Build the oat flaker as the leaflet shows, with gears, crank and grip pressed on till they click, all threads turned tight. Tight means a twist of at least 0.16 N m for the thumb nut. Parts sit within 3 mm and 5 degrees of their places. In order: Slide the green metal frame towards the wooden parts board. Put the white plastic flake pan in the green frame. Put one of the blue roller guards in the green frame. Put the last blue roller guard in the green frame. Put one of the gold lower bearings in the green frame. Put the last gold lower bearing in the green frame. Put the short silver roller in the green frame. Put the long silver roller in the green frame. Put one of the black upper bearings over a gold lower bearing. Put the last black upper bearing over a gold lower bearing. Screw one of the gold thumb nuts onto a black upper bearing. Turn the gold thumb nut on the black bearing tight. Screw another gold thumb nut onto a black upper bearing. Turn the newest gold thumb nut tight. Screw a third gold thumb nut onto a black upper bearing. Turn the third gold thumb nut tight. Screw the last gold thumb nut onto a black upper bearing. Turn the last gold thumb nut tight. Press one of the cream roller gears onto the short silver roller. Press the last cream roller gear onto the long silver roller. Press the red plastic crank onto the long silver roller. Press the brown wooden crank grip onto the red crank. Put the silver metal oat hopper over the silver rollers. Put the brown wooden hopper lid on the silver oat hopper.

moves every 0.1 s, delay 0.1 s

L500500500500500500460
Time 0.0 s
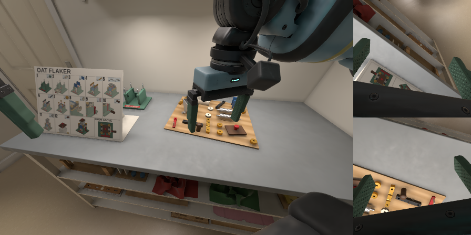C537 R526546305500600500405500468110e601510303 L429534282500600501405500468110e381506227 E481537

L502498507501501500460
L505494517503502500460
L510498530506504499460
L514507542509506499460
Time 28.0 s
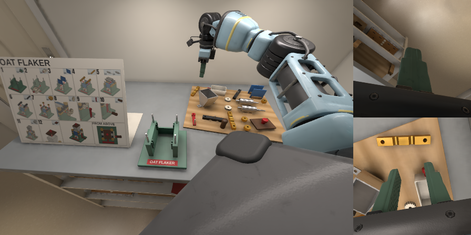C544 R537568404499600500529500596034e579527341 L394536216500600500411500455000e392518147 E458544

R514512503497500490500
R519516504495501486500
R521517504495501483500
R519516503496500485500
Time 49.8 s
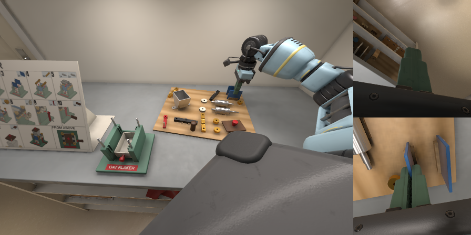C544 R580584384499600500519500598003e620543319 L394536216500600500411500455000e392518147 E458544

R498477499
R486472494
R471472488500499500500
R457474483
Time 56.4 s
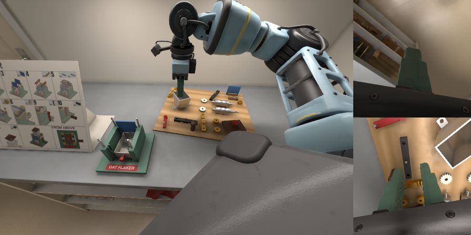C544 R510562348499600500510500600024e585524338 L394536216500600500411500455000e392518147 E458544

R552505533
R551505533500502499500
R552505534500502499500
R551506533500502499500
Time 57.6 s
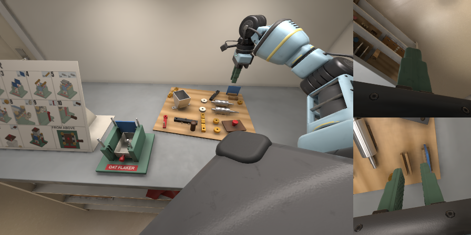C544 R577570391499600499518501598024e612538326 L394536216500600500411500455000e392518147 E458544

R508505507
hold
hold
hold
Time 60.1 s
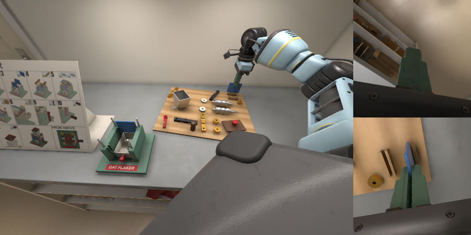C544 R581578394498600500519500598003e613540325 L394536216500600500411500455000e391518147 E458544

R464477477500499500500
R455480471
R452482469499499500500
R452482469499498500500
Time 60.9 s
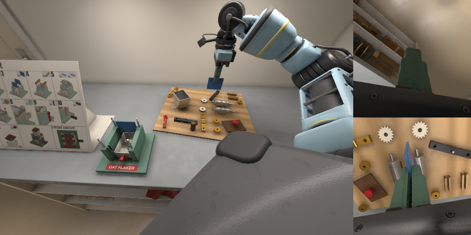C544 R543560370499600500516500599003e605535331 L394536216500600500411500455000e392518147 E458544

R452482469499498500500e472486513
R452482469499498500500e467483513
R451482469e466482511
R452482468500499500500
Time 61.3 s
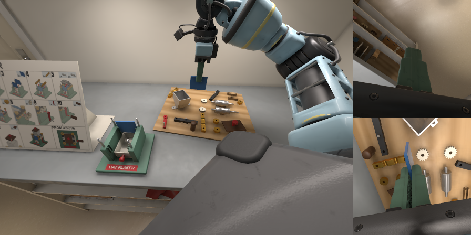C544 R522552356499600500513500599003e593528336 L394536216500600500411500455000e392518147 E458544

R453482466500498500500
R454482465500498501500
R455482464499498501500
R457482463499498500500e458478498
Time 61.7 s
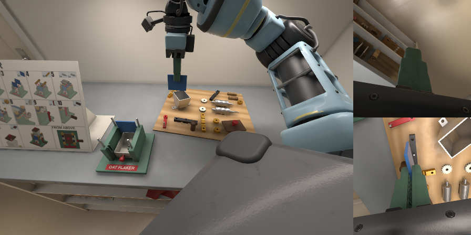C544 R502544340499600500510500599003e575520340 L394536216500600500411500455000e392518147 E458544

R458482461
R459482459500499501500
R461483459500498501500
R461485457500498500500
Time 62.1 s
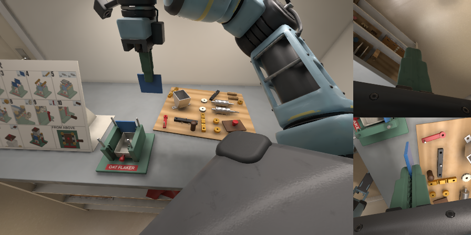C544 R483536323499600500508501600003e556511338 L394536216500600500411500455000e392518148 E458544

R461493456500498500500e457483484
R462504457e461489484
R468523464e467501490
R475540472500499500500e475512497
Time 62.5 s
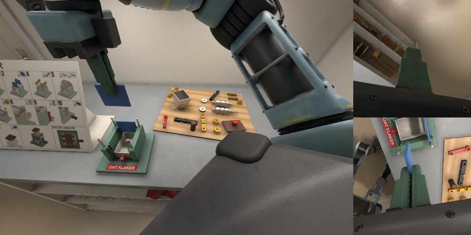C544 R467535304500600500506500600003e537504332 L394536216500600500411500455000e392518148 E458544

R485547484e485518503
R494547493499499501500e494521507
R499537498499499501500
R500524500
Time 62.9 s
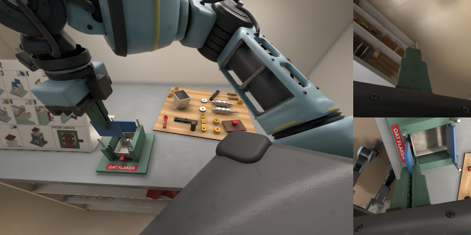C544 R461555298500600499505501600003e529511332 L394536216500600500411500455000e392518147 E458544

R500512500
hold
hold
hold
R500507501
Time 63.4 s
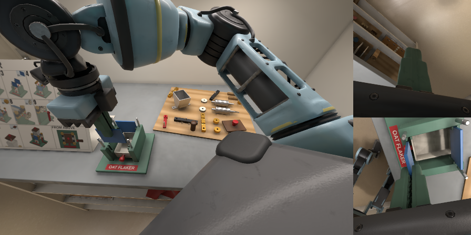C544 R461559298499600499504501600003e529515333 L394536216500600500411500455000e392518147 E458544

R500514501501500500500
R500515500
R500511500
R500505500
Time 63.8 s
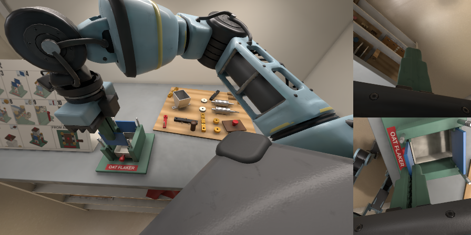C544 R461564298499600500504500600003e529517334 L394536216500600500411500455000e392518147 E458544

hold
R500500500
hold
hold
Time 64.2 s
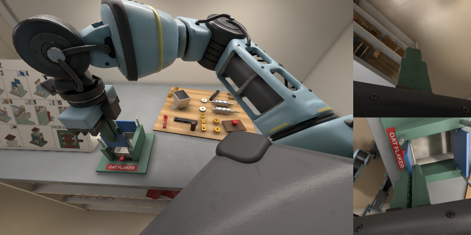C544 R461565298499600500504500600003e529517334 L394536216500600500411500455000e392518147 E458544

hold
R500508500
R500515500
R500516500
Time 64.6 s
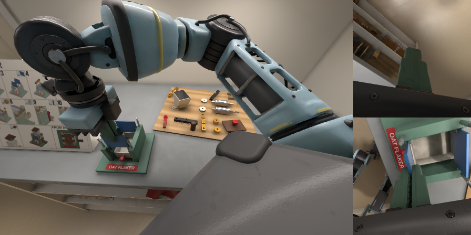C544 R461567298499600500504500600003e529518335 L394536216500600500411500455000e392518148 E458544

R500512500
R500506500
hold
hold
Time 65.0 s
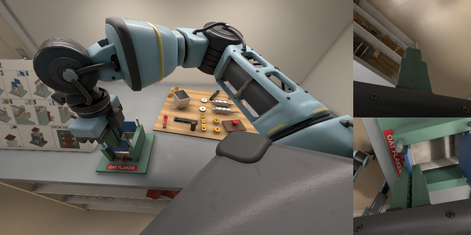C544 R461572298499600500504500600003e529521335 L394536216500600500411500455000e392518147 E458544

R500500500500500500510
hold
hold
hold
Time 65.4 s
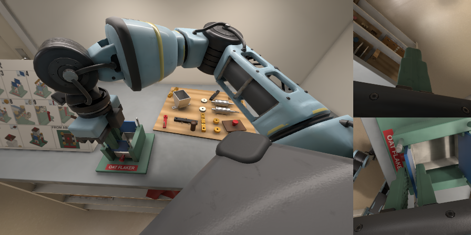C544 R461572298499600500504500600013e529521335 L394536216500600500411500455000e392518147 E458544

hold
hold
hold
hold
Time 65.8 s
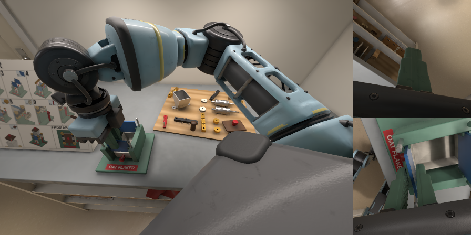C544 R461572298499600500504500600013e529521335 L394536216500600500411500455000e392518147 E458544

hold
hold
hold
R500490500
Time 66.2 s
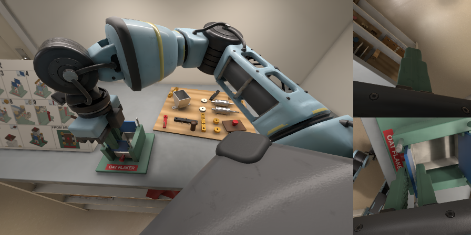C544 R461572298499600500504500600013e529521335 L394536216500600500411500455000e392518147 E458544

R501479502
R503470507500501500500
R506467515500502500500
R511471530500504500500e520487503
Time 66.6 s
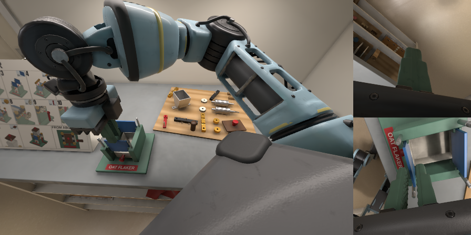C544 R462564299499600500505500600013e530517335 L394536216500600500411500455000e392518148 E458544

R515478543500505500540
R519493551500506500540
R520508555500507499540
R521514556500507499540
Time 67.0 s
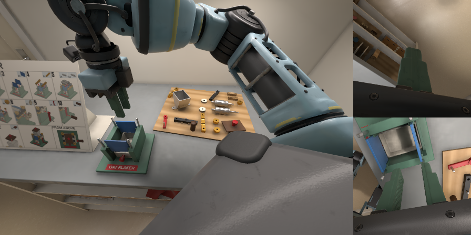C544 R468555316499600500512500599034e541515338 L394536216500600500411500455000e391518148 E458544

R521514555500507500540
R521514555501507500540
R520514555501508500533e520508504
R520514555500508500500
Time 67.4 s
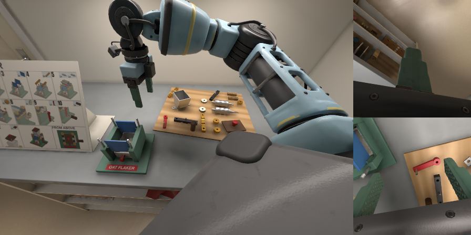C544 R477561341499600500523500597092e552522342 L394536216500600500411500455000e391518147 E458544

R520513555500507500500
R521514555501507500500
R521515556501507500500
R520514554501507500500
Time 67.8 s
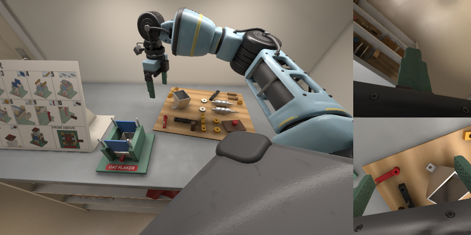C544 R486567365499600500534501594110e559526343 L394536216500600500411500455000e392518147 E458544

R519515553500506499500
R518515550500505499500
R516515544501504500500
R511513533501503500500
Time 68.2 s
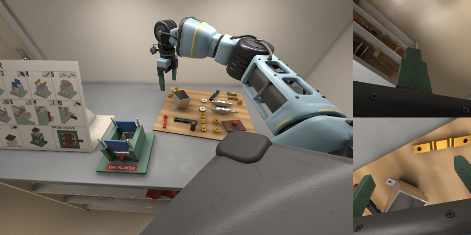C544 R494573389500600499542501591110e555530343 L394536216500600500411500455000e392518147 E458544

R506509521501502500500
R502504510
hold
hold
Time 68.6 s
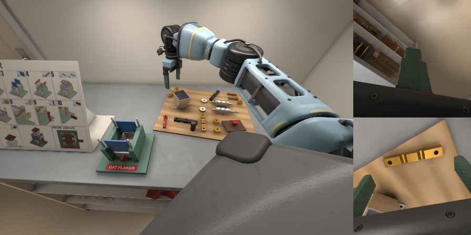C544 R498577399499600500546500589110e551532343 L394536216500600500411500455000e392518147 E458544

hold
hold
R499511500
R500521500
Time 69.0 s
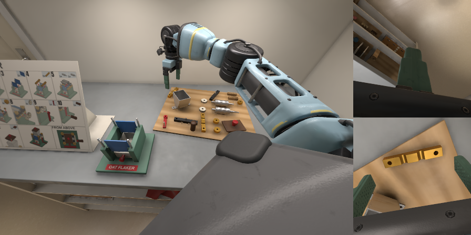C544 R498578399499600501545500589110e551532343 L394536216500600500411500455000e392518147 E458544

R500528500
R500528500
R500523500
R500515500
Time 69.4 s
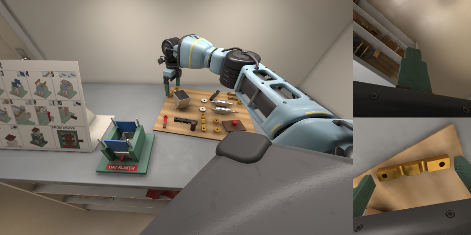C544 R498590399499600500545500589110e552537344 L394536216500600500411500455000e392518147 E458544

R499507500
hold
hold
R500500500500500500460
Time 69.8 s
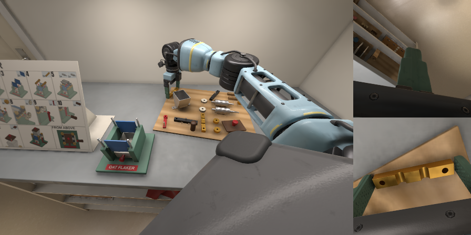C544 R498592399499600500545500589110e552539344 L394536216500600500411500455000e392518147 E458544

R500500500500500500460
R500500500500500500460
R500500500500500500490
R500500500500500500490
R500500500500500500490
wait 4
R499491497e501492500
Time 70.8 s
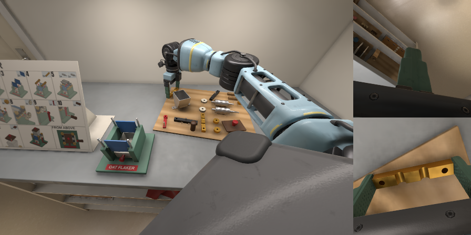C544 R498592399499600500545500589104e552539344 L394536216500600500411500455000e392518147 E458544

R496482492500499500500
R489478479500498500500
R481479465500496500500
R477478456500495500500
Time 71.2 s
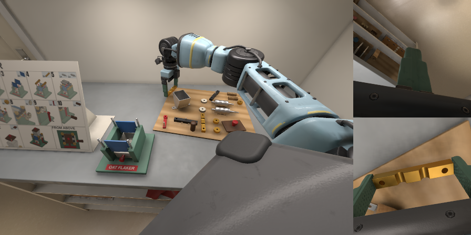C544 R494586393499600501543500590104e554535344 L394536216500600500411500455000e391518147 E458544

R475480451500494500500
R473480449499493500500
R473481449499493500500
R472480448500492500500e487486497
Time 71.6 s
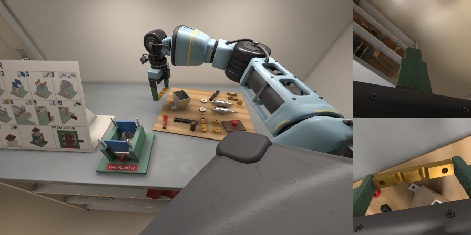C544 R483577371500600500535500594104e556531344 L394536216500600500411500455000e391518147 E458544

R473481448500491500500e484485496
R473481449499492500500
R473481449499492500500
R473480448500492500500
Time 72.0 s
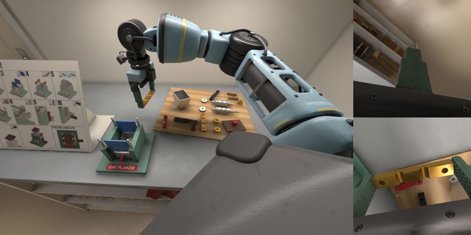C544 R472569349500600500523500597104e549525342 L394536216500600500411500455000e392518147 E458544

R474481448500492500500
R473481449499492500500
R473483450499493500500e470485486
R475489452500494500500
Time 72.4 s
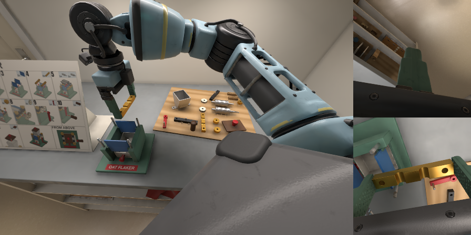C544 R460561326500600500511500599104e537520338 L394536216500600500411500455000e392518147 E458544

R478495457500495500500
R484502468
R490505480500498501500
R495504490
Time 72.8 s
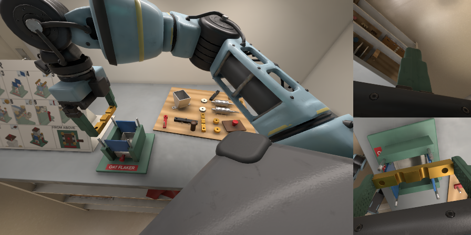C544 R452560309500600501505499600104e525517332 L394536216500600500411500455000e392518148 E458544

hold
hold
hold
hold
R500505500
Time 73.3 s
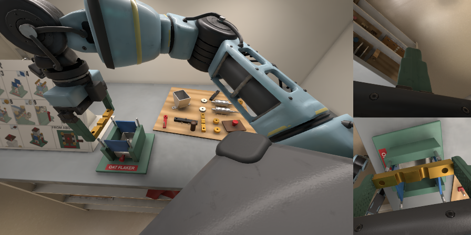C544 R451560308500600501504499600104e523517332 L394536216500600500411500455000e392518147 E458544

R499510500
R499512501
R500510500
R501509500
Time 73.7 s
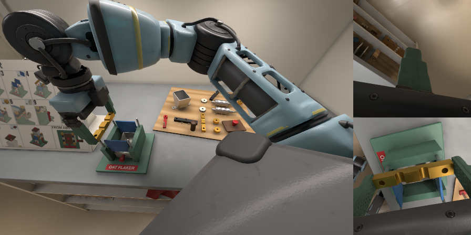C544 R451565308500600501504499600104e523519332 L394536216500600500411500455000e392518147 E458544

R500508500500500499500
hold
R500501500
hold
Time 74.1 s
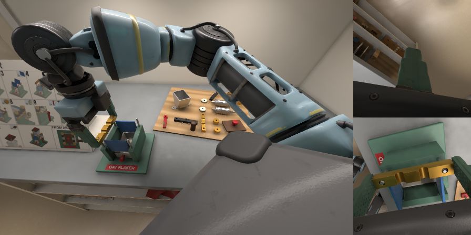C544 R451568308501600500504500600104e523521332 L394536216500600500411500455000e392518147 E458544

hold
R500506500
R500514500
R500515500
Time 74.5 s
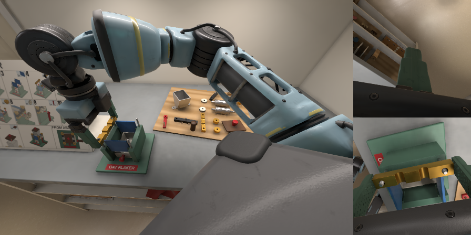C544 R451570308500600501504499600104e523521333 L394536216500600500411500455000e392518147 E458544

R500511500
R500506499
R500502499
hold
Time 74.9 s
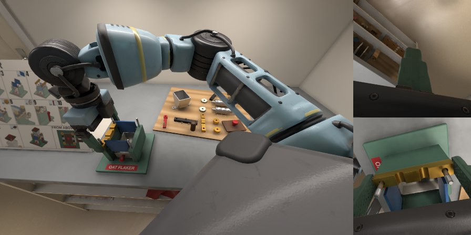C544 R451574308500600500504500600104e523524333 L394536216500600500411500455000e392518147 E458544

R500500500
R500501500500500500510
hold
hold
hold
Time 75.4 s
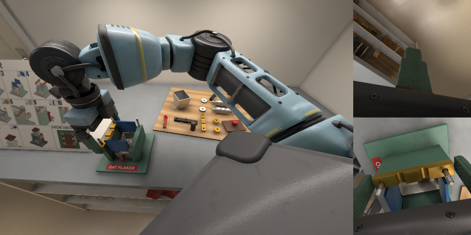C544 R451574308500600500504500600110e523524334 L394536216500600500411500455000e392518147 E458544

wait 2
R500490500
R502479501
R507469503
R514464505500501500500e513480500
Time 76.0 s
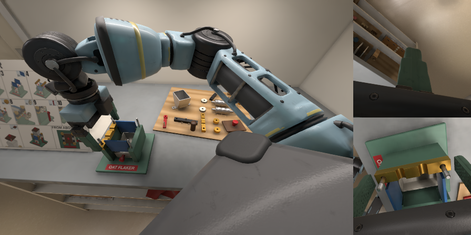C544 R451570308500600500504500600110e523522333 L394536216500600500411500455000e392518147 E458544

R525463510
R536469514500501500500
R545489517
R550507519500502500500
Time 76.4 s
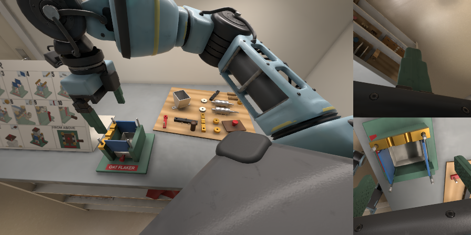C544 R461555312500600501505499600110e533515335 L394536216500600500411500455000e392518148 E458544

R551516520
R551518520499501499500e554513510
R552518520499502499500
R552517519
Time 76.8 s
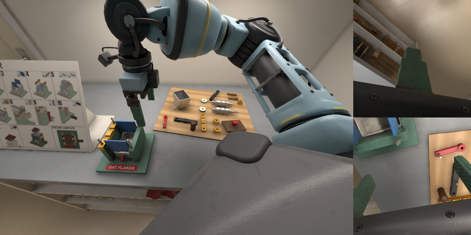C544 R484560320500600500507500600110e557520341 L394536216500600500411500455000e392518147 E458544

R551518519500501500500
R551518520500501500500
R552518520500502499500
R551518519
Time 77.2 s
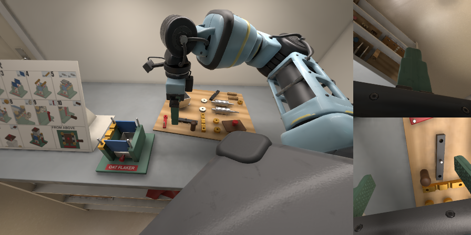C544 R507568329499600500509500600110e582528340 L394536216500600500411500455000e392518147 E458544

R546518517
R540516515500501500500
R530513512
R520509508
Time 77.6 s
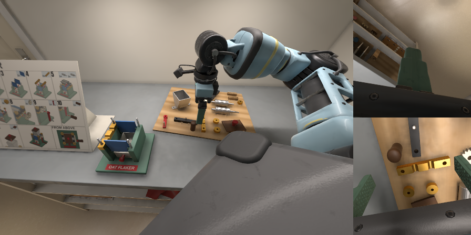C544 R527576336499600499511501599110e602536332 L394536216500600500411500455000e391518147 E458544

R509505504
hold
R500500500
hold
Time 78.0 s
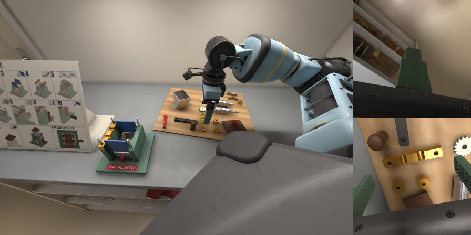C544 R532578338499600500511501599110e607538329 L394536216500600500411500455000e392518147 E458544

R500501500
R499510500
R499520500
R500526500
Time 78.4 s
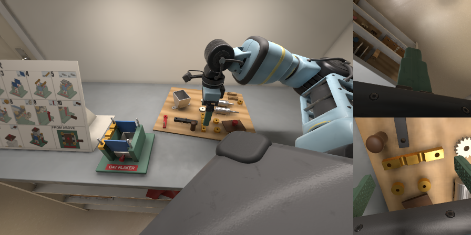C544 R532581338499600500511500599110e608539329 L394536216500600500411500455000e392518147 E458544

R500528500
R500523499
R500515499
R500507500
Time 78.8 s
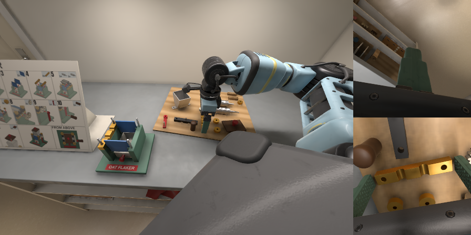C544 R532592338499600499511501599110e608541329 L394536216500600500411500455000e392518147 E458544

hold
R500500500
R500500500500500500460
R500500500500500500460
R500500500500500500460
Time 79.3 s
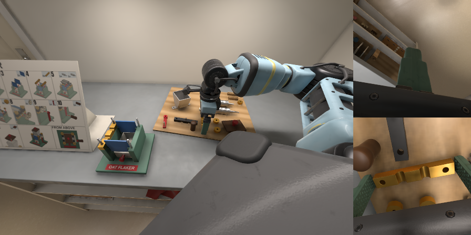C544 R532593338499600499511501599105e609542329 L394536216500600500411500455000e392518147 E458544

R500500500500500500490
R500500500500500500490
R500500500500500500490
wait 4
R499489500e499495501
R497477499e497492503
R491466495e490489506 Le501499499
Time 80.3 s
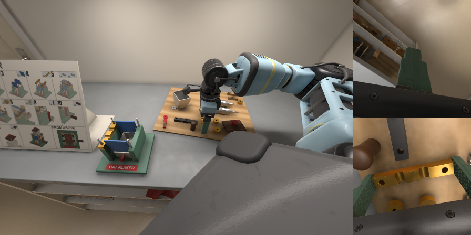C544 R532592338499600500511501599104e608541329 L394536216500600500411500455000e391518147 E458544

R484458491500499500500
R474456486
R464460482500498500500
R455471477
